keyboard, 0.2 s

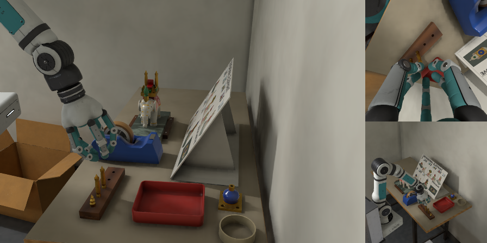R -200 419 734, 34 94 -4, 89 -34 -32, 26, tips 0 -21 147, 20 -6 146, 12 17 146, -13 17 146, -20 -7 146. Camera 547, 1 41 91, 100 -1 0

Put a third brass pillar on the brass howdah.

> a1 f10 s5
